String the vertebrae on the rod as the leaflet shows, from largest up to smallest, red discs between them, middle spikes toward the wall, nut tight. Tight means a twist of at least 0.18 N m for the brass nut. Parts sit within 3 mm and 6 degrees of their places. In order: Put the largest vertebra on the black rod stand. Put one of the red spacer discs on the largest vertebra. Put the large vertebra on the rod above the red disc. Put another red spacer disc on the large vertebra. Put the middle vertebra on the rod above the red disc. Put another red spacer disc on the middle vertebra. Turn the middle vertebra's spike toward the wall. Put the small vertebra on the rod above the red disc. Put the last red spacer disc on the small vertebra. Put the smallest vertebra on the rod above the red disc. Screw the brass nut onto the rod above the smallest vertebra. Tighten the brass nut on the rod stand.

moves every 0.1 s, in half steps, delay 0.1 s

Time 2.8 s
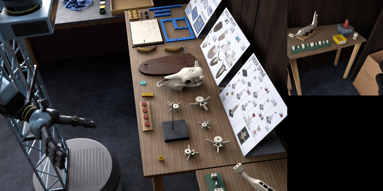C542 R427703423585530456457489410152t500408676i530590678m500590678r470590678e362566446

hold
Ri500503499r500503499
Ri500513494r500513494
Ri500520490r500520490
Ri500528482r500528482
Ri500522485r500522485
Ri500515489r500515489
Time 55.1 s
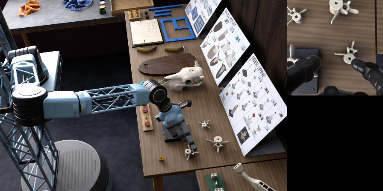C542 R527770484543590498500498400052t500463676i530625657m500538678r470475619e388681446

R587518503500572500500e616500565
R596520514500576500500e625534570
R604520522500576500500e633580573
R601528525501568502500e629578583
R595530526500558500500
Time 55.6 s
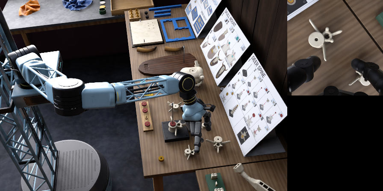C542 R550775486532591476440500420052t500463676i530625657m500538678r470475619e418687462

R574526524499540498500
R548526520497520499500
R525520507497508499500
R511508504
hold
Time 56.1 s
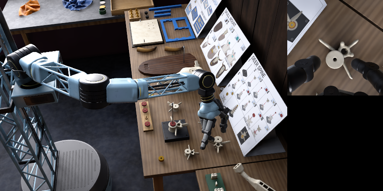C542 R564782489525592469422500438052t500463676i530625657m500538678r470475619e437696478

hold
R500504500
R500514500500502500500
R499526498500504500500
R500534500500506500500
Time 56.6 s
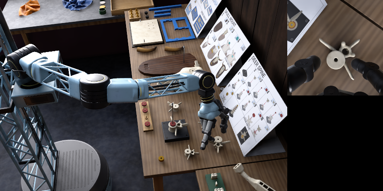C542 R564783489525592468421500438052t500463676i530625657m500538678r470475619e438697479

R500534500
R501530502500502500500
R500524500
R502518499
R502514495
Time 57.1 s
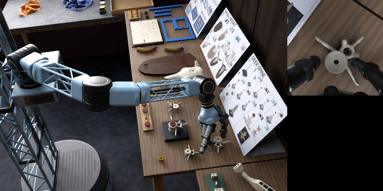C542 R564791489524592468420500440052t500463676i530625657m500538678r470475619e439701480

R502508495
R501504497
hold
hold
Rt500508500m500489500
hold
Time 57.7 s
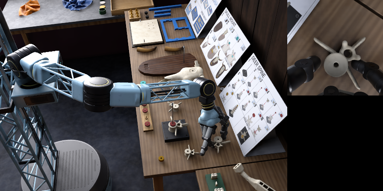C542 R565793488524592468420500440049t500464676i530625657m500537678r470475619e439702480

Rm500490500
Rm500494500
Rt500504500m500493500
Rt500506500m500491500
Rt500507499m500489499
Rt500509498m500488497
Rt500510497m500486495
Rt500511497m500488496
hold
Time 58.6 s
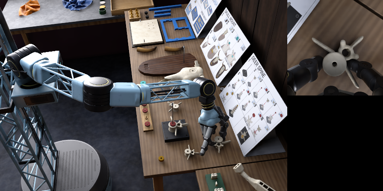C542 R565793488524592468420500440034t500470677i530625657m500528679r470475619e439702480

hold
R498476501
R492450501500496500500
R470422502500476500500e457454458
R447410504500454500500e425444428
R430408500500436500500e399444411
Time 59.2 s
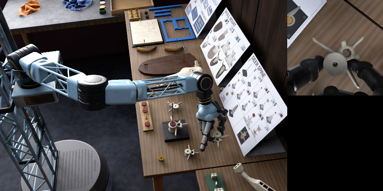C542 R561782489528591470427500432034t500471676i530625657m500529679r470475619e436697477

R426412502501426502500
R431424502501424502500
R435432500503424501500
R439438501503428503500
R441442500503430503500e426510452
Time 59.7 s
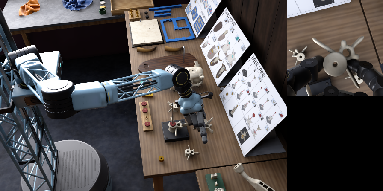C542 R544761490540591492482499402034t500471676i530625657m500529679r470475619e410685457

R441446504503430501500e433518457
R437448506501430502500e437522462
R429448512501428502500
R420448518503424503500
R414450523503428503500
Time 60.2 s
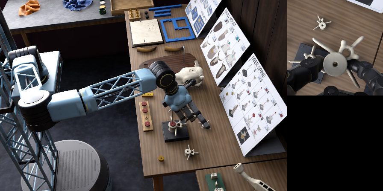C542 R527747493537591516543498410034t500471676i530625657m500529679r470475619e393687447

R416454528503438501500
R432466534501454502500
R454480534502474504500
R475492527502488504500
hold
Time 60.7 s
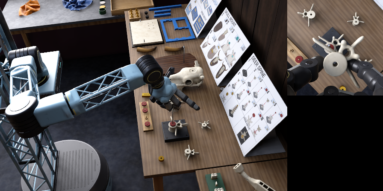C542 R510738501527592530576499435034t500471676i530625657m500529679r470475619e383690442

hold
R501500502
hold
hold
hold
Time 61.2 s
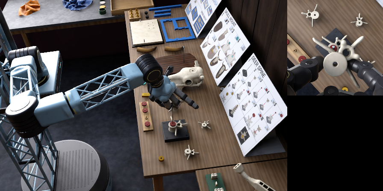C542 R509738501526592531576500435034t500471676i530625657m500529679r470475619e383690442

R502500504
R503500507
R507500510
R507498510499500498500
R506498508
R504500509
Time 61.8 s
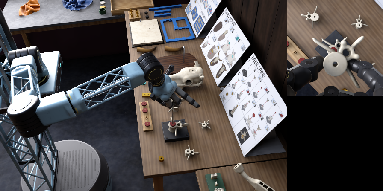C542 R511738503527592530576499435034t500471676i530625657m500529679r470475619e384690443

R505500511
R507500512
R507500510
R505502511
R504502509499500498500
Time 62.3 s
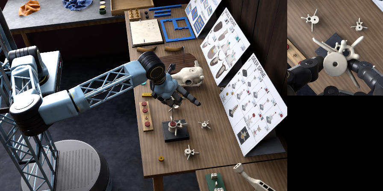C542 R512739506527592530576499435034t500471676i530625657m500529679r470475619e387689444

R504500509
R506502508
R505506507
R502508504
R500506500
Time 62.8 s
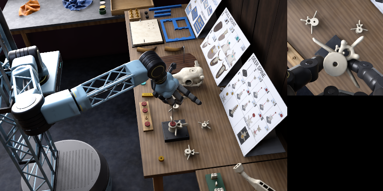C542 R513740508527591530576498435034t500471676i530625657m500529679r470475619e388689444

R500506500
R500506500
R500506500
R499506498
R500508500
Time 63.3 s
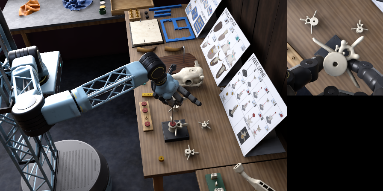C542 R513741508527591530576498435034t500471676i530625657m500529679r470475619e388690444

R498510501
hold
R500502500
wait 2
R500502500
R498514501
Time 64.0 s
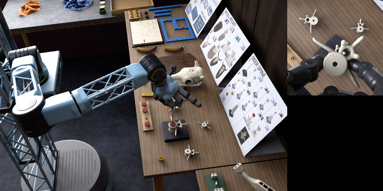C542 R513743508527591530576498435034t500471676i530625657m500529679r470475619e388691444

R498530501
R500540500502500499500
R500544500504500498500
R499546498503500497500
R499546498503500497500
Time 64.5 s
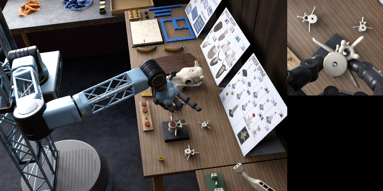C542 R513752508528591531576499435034t500471676i530625657m500529679r470475619e387697442

R498544501503500497500
R498544501504500498500
R500544500504500498500
R500544500
R500544500501500497500
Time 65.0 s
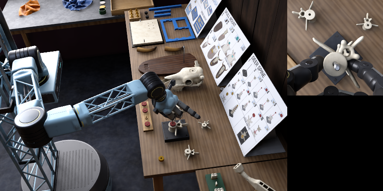C542 R513764508530589534576499435034t500471676i530625657m500529679r470475619e385705441

R498544501
R497542499
R500538500
R500530500
R498522501
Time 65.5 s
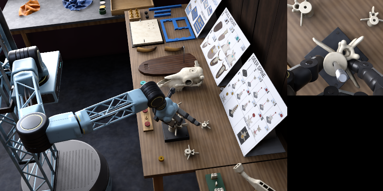C542 R513773508530589534576499435034t500471676i530625657m500529679r470475619e385710441

R500512500
hold
R500506500
hold
hold
R500504500
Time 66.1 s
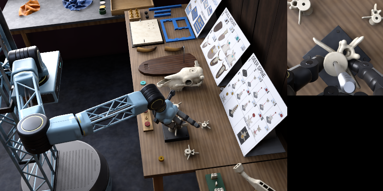C542 R513776508531589534576498435034t500472676i530625657m500529679r470475619e385711441

R500502500
hold
R500502500
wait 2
Rt500485499m500510500
Rt500482499m500512500
Rm500512500
Rt500491500m500507500
Rt500502500m500499499
Rt500506500m500497499
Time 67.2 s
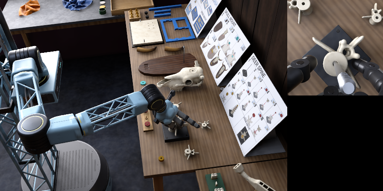C542 R513776508530589534576499435062t500456675i530625657m500541679r470475619e385711441

Rt500507500m500496499
hold
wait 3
R497496497
R496490495
R494468496
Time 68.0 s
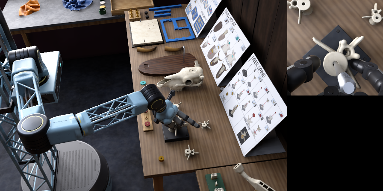C542 R513776507530589534576499435051t500462676i530625657m500537678r470475619e385711441

R484450498
R445448498496490502500
R400460496495480502500e428476480
R370478498493468503500e413490477
R363494506492458506500e417496480
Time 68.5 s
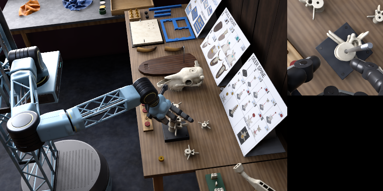C542 R502766507528590534580497440051t500463676i530625657m500537678r470475619e376704438

R376510535490452507500e447496489
R401524568489450505500e488498499
R449534603488450503500e551500510
R496538624488452503500e607500525
R524540625490460502500e633504538
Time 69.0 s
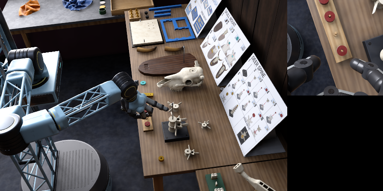C542 R475769519514593533597494476051t500463676i530625657m500537678r470475619e367704436

R529538610492470501500e617508538
R521532576496482500500
R512530547
R506518519500498500500
hold
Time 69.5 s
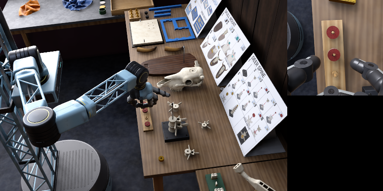C542 R480779543505596529600495500051t500463676i530625657m500537678r470475619e393706444

R500500500
hold
R498502501
R498518501501502497500
R498534501
R498542501
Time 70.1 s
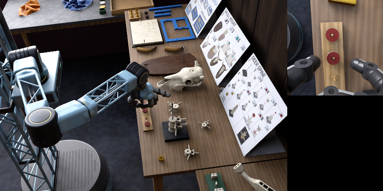C542 R480782543506595529600494499051t500463676i530625657m500537678r470475619e392708444

R498538501500502500500
R498532501
R500522500e499520498
R500514500e499514498
hold
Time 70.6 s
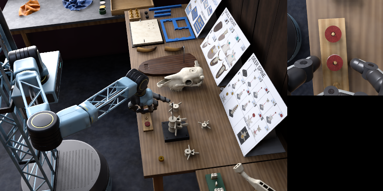C542 R480790544506595530600494498051t500463676i530625657m500537678r470475619e392713444

hold
hold
R499498498
R497496499
hold
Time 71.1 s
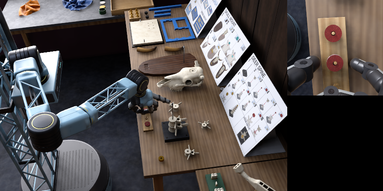C542 R480790543506595529600494498051t500463676i530625657m500537678r470475619e392712443

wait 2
Rt500513500m500490501
R500500500
Rm500490500
Rm500490499
hold
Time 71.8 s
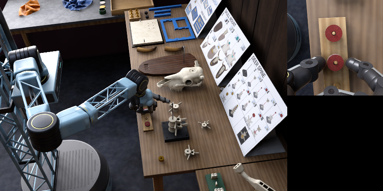C542 R480790543506595529600494498031t500473676i530625657m500528679r470475619e392712443

Rm500489499
Rt500501501m500488498
Rt500502501m500487498
Rt500503501m500485496
Rt500505500m500483494
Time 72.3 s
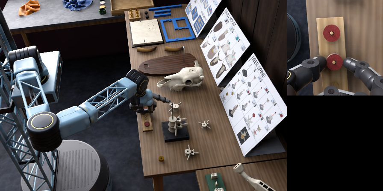C542 R480789543507595529600494498026t500474677i530625657m500523680r470475619e392712443

Rt500506499m500484495
Rt500507497
Rt500495498m500492496
Rt500488498m500496497
Rt500484498m500500497
Rt500481499m500507499
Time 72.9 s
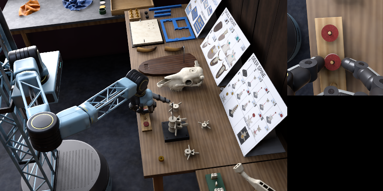C542 R480790543506595529600494498029t500468675i530625657m500521678r470475619e392712443

R500500500t500486501m500513502
Rt500502501m500508502
Rt500511501m500503501
Rt500513500m500498499
Rt500510500
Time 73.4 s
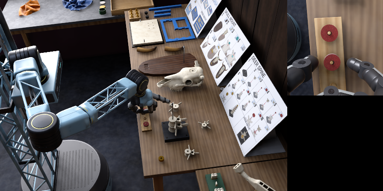C542 R480790543506595529600494498046t500461676i530625657m500530679r470475619e392712443

Rt500506500
Rt500508500
Rt500509499
Rt500509499
hold
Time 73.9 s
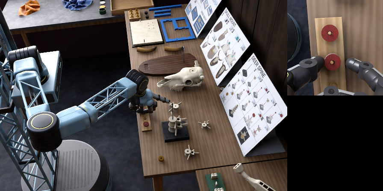C542 R480789543506595529600494498034t500472676i530625657m500529678r470475619e392712443

Rt500502499
R502496499t500496499
Rt500490500
Rt500486500
Rt500493501
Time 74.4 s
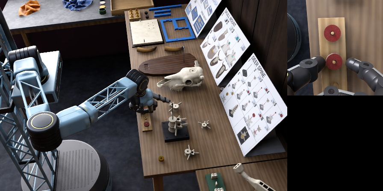C542 R480789543506595529600494498036t500470675i530625657m500529678r470475619e392712443

Rt500500501
Rt500501500m500498500
Rt500511500m500492500
hold
hold
hold
